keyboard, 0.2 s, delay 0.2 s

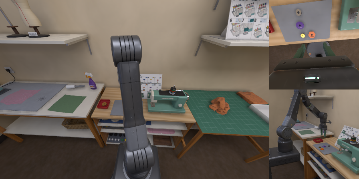R -25 578 594, 1 100 -1, 100 -1 -5, 63. Base. Camera 776, 0 61 79, 100 0 0

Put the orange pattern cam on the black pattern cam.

> a2 f47 s1 e1
